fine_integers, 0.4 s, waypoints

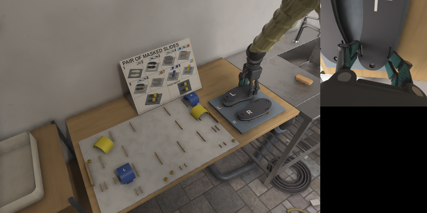R 367 -844 66, -5 -2 -100, 64 -77 -1, 80. Base. Camera 392 133 853, 33 -62 -71, -91 -41 -7
36671,-84385,6630,29467,10688,-824,8013,0,0,0

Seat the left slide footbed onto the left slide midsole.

36604,-84442,5401,29459,10540,-1221,7654,4,8,1
